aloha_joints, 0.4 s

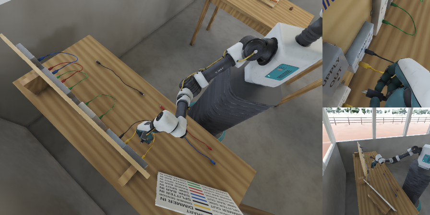R joints 31 40 82 13 -103 116, 493 -578 226, 49 9 -86, -45 -82 -35, 2, tips 18 34 106, 18 57 108, 7 45 63, -10 43 56, -22 42 51. Torso joints 427. Base. Camera 629 -547 1009, -39 2 -92, -20 97 11
[0.546, 0.706, 1.429, 0.225, -1.798, 2.024, 0.02, 0.018, 0.034, 0.106, 0.018, 0.057, 0.108, 0.007, 0.045, 0.063, -0.010, 0.043, 0.056, -0.022, 0.042, 0.051, 0.427, 0.000, 0.000, 0.000]

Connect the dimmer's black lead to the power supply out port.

[0.679, 0.649, 1.247, 0.130, -1.758, 1.964, 0.00, 0.018, 0.038, 0.104, 0.020, 0.052, 0.106, 0.007, 0.045, 0.063, -0.011, 0.043, 0.056, -0.022, 0.042, 0.051, 0.427, 0.000, 0.000, 0.000]
